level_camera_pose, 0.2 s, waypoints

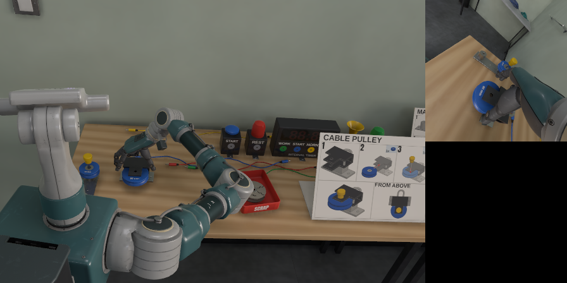R -173 883 976, -2 100 0, -100 -2 -7, 96, tips 15 -12 123, 24 106 124, 7 106 126, -10 41 64, -22 40 58. Base. Camera 1778, 6 61 79, 99 -10 0
R457721494498600500400498493096t500500500i500500500m500500500r500500500l500500500 B500500500

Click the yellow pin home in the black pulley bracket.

Rt500503501i500498501m500499500r500499501
